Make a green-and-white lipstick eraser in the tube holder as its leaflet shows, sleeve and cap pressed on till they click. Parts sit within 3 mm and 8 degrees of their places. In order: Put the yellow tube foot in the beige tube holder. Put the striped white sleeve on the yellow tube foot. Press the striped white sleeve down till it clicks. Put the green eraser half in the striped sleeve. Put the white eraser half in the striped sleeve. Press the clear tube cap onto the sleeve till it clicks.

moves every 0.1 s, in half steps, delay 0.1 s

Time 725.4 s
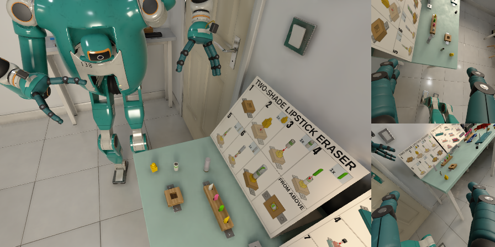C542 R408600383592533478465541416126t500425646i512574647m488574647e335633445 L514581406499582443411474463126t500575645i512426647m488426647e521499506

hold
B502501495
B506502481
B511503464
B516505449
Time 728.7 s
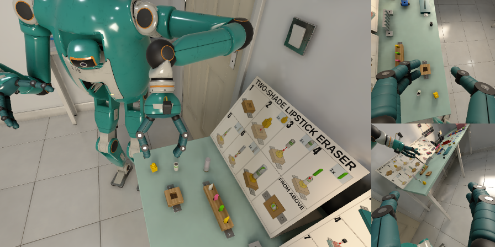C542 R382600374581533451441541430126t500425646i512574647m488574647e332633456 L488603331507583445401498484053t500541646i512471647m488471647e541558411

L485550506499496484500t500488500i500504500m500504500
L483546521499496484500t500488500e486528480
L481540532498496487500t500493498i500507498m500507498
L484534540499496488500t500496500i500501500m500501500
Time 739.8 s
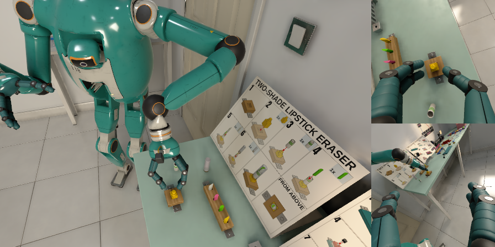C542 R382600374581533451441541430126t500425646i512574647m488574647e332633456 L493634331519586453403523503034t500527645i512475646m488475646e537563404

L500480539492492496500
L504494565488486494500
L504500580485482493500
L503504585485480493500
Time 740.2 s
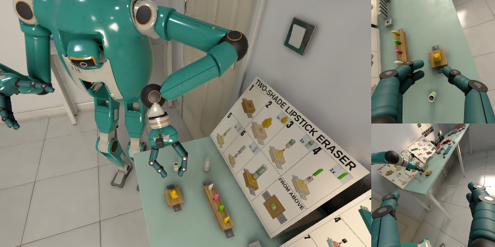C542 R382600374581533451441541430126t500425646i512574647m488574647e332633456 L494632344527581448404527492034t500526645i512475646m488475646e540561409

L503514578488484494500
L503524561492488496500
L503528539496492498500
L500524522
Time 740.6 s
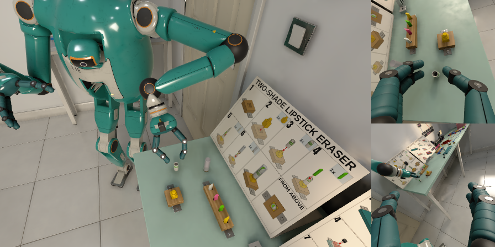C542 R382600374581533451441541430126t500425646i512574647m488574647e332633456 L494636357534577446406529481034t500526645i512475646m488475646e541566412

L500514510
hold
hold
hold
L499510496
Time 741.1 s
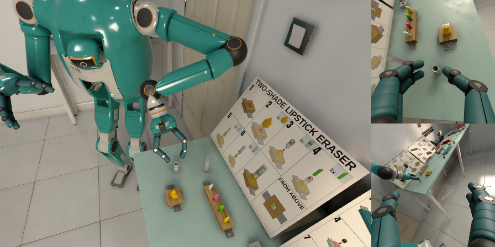C542 R382600374581533451441541430126t500425646i512574647m488574647e332633456 L494637358535577446406529481034t500526645i512475646m488475646e541567412

L499520491t500497500i500502500m500502500
L502526489i500503500m500503500
L505528489t500498500i500501500m500502500
L506526491t500497500i500502500m500503500
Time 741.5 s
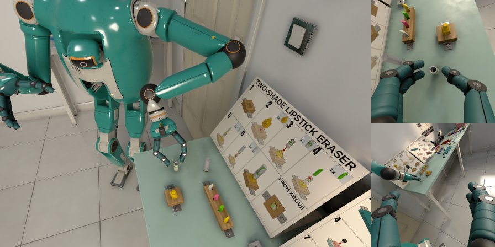C542 R382600374581533451441541430126t500425646i512574647m488574647e332633456 L495642356535577446406529481030t500524645i512477646m488477646e540571411

L503520493t500499500i500501500m500501500
Lt500497500i500502500m500502500
L500502500t500499500i500501500m500501500
Lt500497500i500502500m500502500
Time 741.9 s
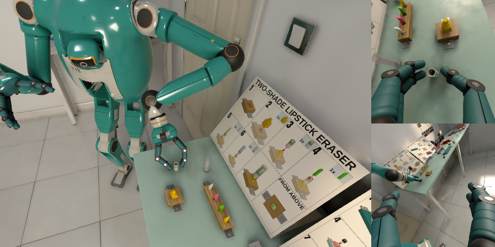C542 R382600374581533451441541430126t500425646i512574647m488574647e332633456 L495645355535577446406529481026t500522645i512478646m488479646e540572411

Lt500496500i500504500m500504500
Lt500496500m500504500
Lt500496500i500504500m500504500
Lt500496500i500504500m500504500
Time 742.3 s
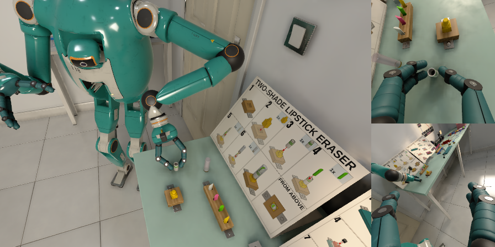C542 R382600374581533451441541430126t500425646i512574647m488574647e332633456 L495645355535577446406529481018t500518645i512482646m488483646e540572411

Li500504500m500504500
Li500504500
Lt500497499i500502499
Lm500502499
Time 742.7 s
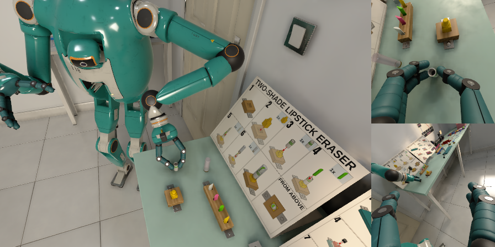C542 R382600374581533451441541430126t500425646i512574647m488574647e332633456 L495645355535577446406529481012t500515645i512486646m488486647e540572411

Lt500497499i500501500
hold
Lm500502499
hold
L500498500
L501482497e501484494
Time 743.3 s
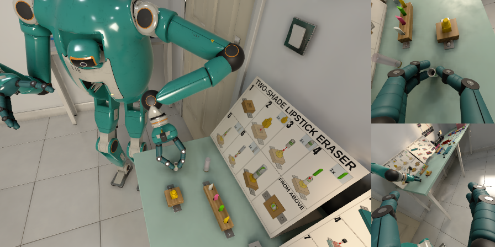C542 R382600374581533451441541430126t500425646i512574647m488574647e332633456 L495645355535577446406529481010t500513645i512487646m488486646e540572411

L500462493e503472493
L498444480e502462492
L498432462499502498500
L497446436501504497500
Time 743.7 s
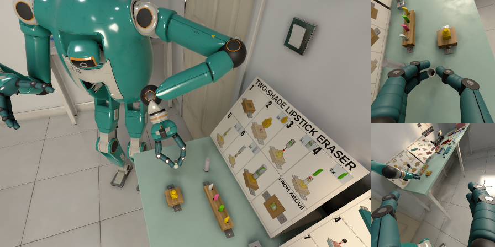C542 R382600374581532451441541430126t500425646i512574647m488574647e332633456 L495635352535576446406529481010t500513645i512487646m488486646e540564410

L500470415502506496500
L498488409502506496500
L496502420502506499500
L499514445500504500500
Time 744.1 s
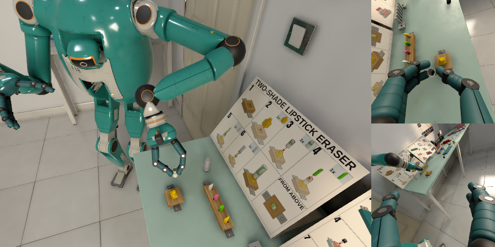C542 R382600374581533451441541430126t500425646i512574647m488574647e332633456 L495630334535576445406532485010t500513645i512487646m488486646e535566403

L500518471
L499514488499502498500
hold
hold
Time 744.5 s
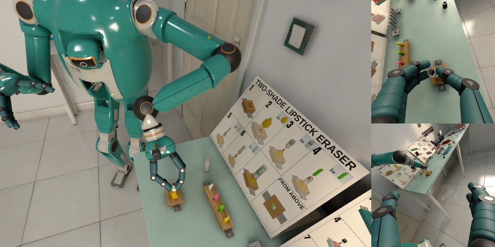C542 R382600374581533451441541430126t500425646i512574647m488574647e332633456 L494633328534576445406532487010t500513645i512487646m488486646e534568401

hold
L500504500
L500506500501500502500
L500508500
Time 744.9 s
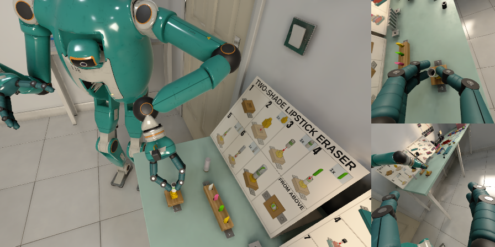C542 R382600374581533451441541430126t500425646i512574647m488574647e332633456 L494634328534576445406532487010t500513645i512487646m488486646e534569401

L499506498
L497508499
L500508500
L501512502
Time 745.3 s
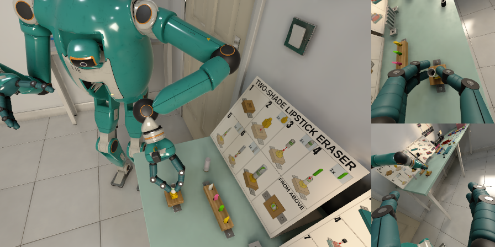C542 R382600374581533451441541430126t500425646i512574647m488574647e332633456 L494635328533577445406532487010t500513645i512487646m488486646e534570401

L500512500
L500508500
L500502500
hold
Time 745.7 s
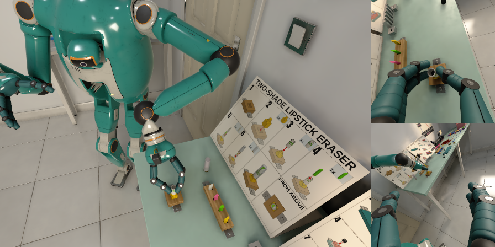C542 R382600374581533451441541430126t500425646i512574647m488574647e332633456 L494637328533577445406532487010t500513645i512487646m488486646e533571401

hold
Lt500499500m500501500
Lt500501500m500501500
Lt500502500i500498500m500498500
Lt500503500i500497500m500497500
Lt500503500i500496500
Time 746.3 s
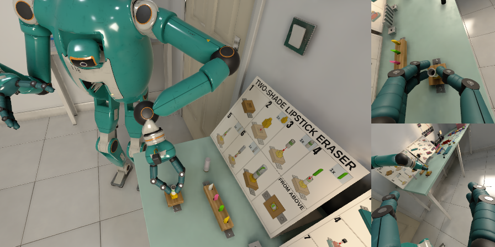C542 R382600374581533451441541430126t500425646i512574647m488574647e332633456 L494637328533577445406532487012t500515645i512486646m488485646e533571401

Lt500503500
Lt500503500i500498500m500498500
Li500498500
L500498500504500502500
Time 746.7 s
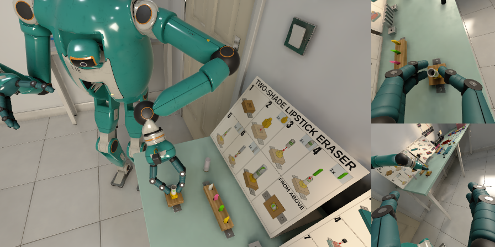C542 R382600374581533451441541430126t500425646i512574647m488574647e332633456 L494637328533577445406532487019t500519645i512483646m488482646e533571401

L502494499508500504500
L502490496514500510500
L502486496521500512500
L502484496525500515500
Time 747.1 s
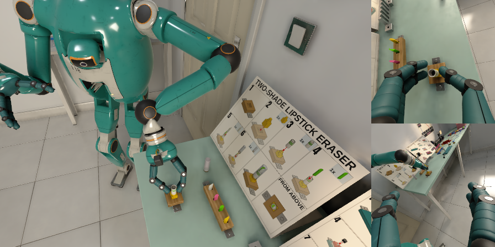C542 R382600374581533451441541430126t500425646i512574647m488574647e332633456 L494635328529584453404527490020t500519645i512482646m488482646e534567401

L501484497527500518500
L503484498529498517500
L506486498529500517500
L507492500527500518500
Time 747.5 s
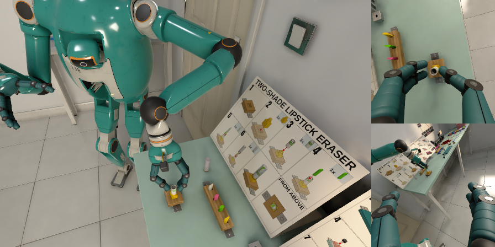C542 R382600374581533451441541430126t500425646i512574647m488574647e332633456 L495632328517595473402516494021t500519645i512482646m488482646e533564399

L510496500526500516500
L510498500527500515500
L510498500526500516500
L507498500522500514500
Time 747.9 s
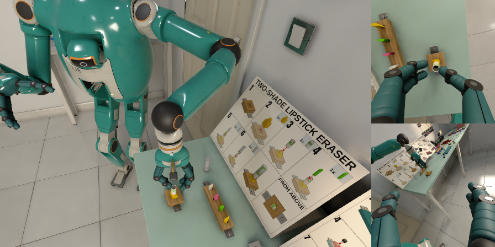C542 R382600374581533451441541430126t500425646i512574647m488574647e332633456 L497631328505600492400505496021t500519645i512482646m488482646e531564397

L506500501516500509500
L503500501509500506500
hold
hold
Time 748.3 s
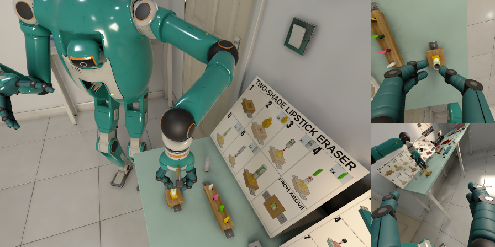C542 R382600374581533451441541430126t500425646i512574647m488574647e332633456 L497631328500600500400500497021t500519645i512482646m488482646e530565395

L513504501
L523510501
L517514500
L504516499
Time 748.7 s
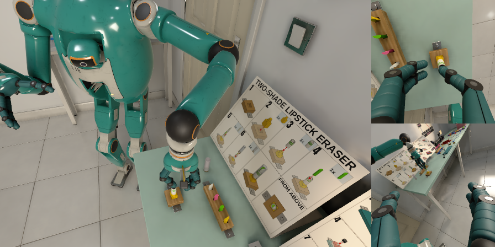C542 R382600374581533451441541430126t500425646i512574647m488574647e332633456 L500633329500600500400500496021t500519645i512482646m488482646e531565396

L500516500
L498514501
L498518501t500501501
L501522502t500502502
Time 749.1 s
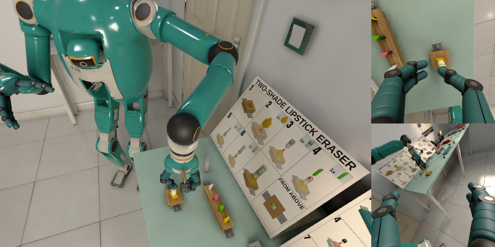C542 R382600375581533451441541430126t500425646i512574647m488574647e332633456 L500635328500600500400500497018t500517644i512482646m488482646e530566396

L501524502t500504502
L502528503t500505503
Lt500507503
Lt500508504
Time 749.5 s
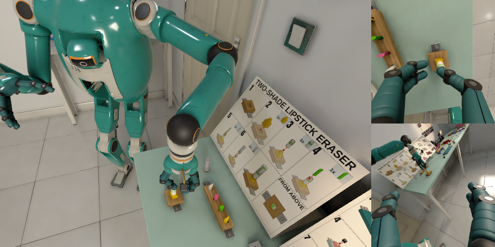C542 R382600375581532451441541430126t500425646i512574647m488574647e332633456 L499635328499600499400499497016t500515643i512482646m488482646e530566396

Lt500509504
Lt500510505
L505514504t500511505
L505502504t500512505
L501492502t500511504
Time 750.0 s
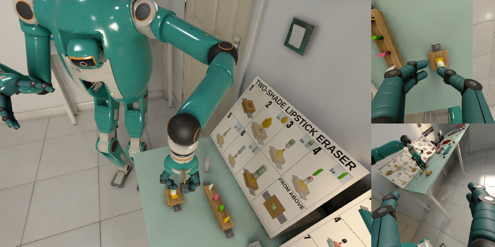C542 R382600375581533451441541430126t500425646i512574647m488574647e332633456 L500635328499600499400499496019t500518645i512482646m488482646e531566396

L491482501t500509503
L476484500t500506502
L466494499t500502501
L474510498t500495498
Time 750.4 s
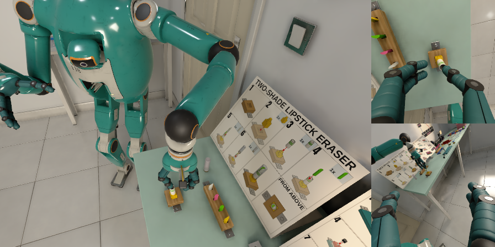C542 R382600374581532451441541430126t500425646i512574647m488574647e332633456 L497632329500600500400500496028t500527648i512482646m488482646e529565395

L489522498t500493497
L497528499t500493497
L498526501
L500516500
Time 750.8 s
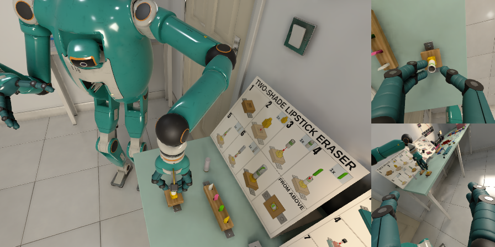C542 R382600374581533451441541430126t500425646i512574647m488574647e332633456 L494636328500600500400500497022t500521646i512482646m488482646e528568394

hold
hold
Lt500496500i500503500m500504500
Lt500495500i500504500
Lm500504500
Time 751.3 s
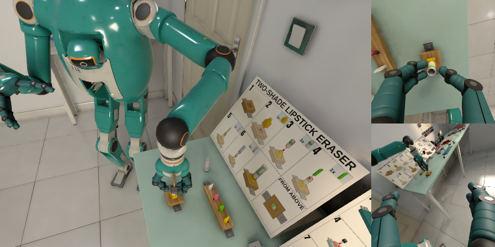C542 R382600374581533451441541430126t500425646i512574647m488574647e332633456 L494637328500600500400500497017t500517645i512483646m488484646e528568394

Lt500495500i500504500m500505500
Lt500495500i500504500
Li500504500m500505500
Li500504500m500505500
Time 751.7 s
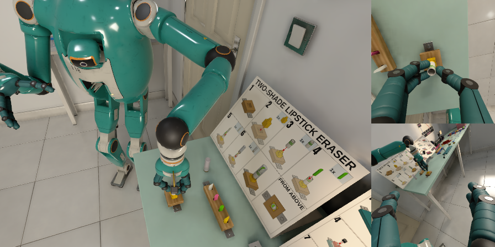C542 R382600374581533451441541430126t500425646i512574647m488574647e332633456 L494637328500600500400500497008t500513646i512487646m488488647e528568394

Li500501500m500501500
Lt500496498i500501499m500501499
L500498500
L500496500t500495498i500503499m500503499
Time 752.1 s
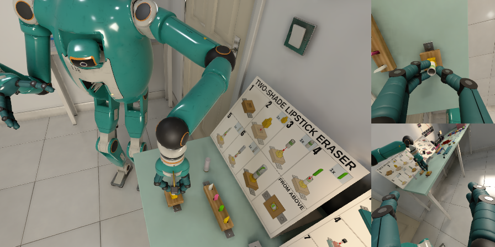C542 R382600374581533451441541430126t500425646i512574647m488574647e332633456 L494637328500600500400500497007t500512645i512487646m488488647e528568394

L500494500t500496499m500504499
L500494500
L500494500
hold
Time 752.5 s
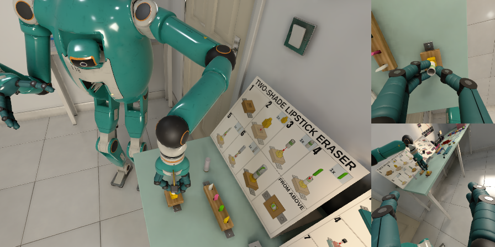C542 R382600374581533451441541430126t500425646i512574647m488574647e332633456 L494636328500600500400500497006t500512646i512487647m488489647e528567394

hold
hold
L500508500
L500512500t500497499m500502499
L500510500t500499500i500501500m500501500
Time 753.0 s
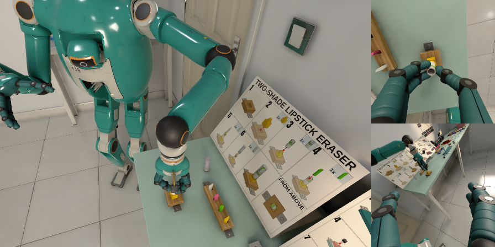C542 R382600374581533451441541430126t500425646i512574647m488574647e332633456 L494637328500600500400500496006t500512646i512488647m488489647e528568394

Lt500501500i500499500m500499500
Lt500502500i500498500m500498500
Lt500503500i500496500m500496500
Lt500504500i500495500m500495500
Lt500509500i500491500m500491500
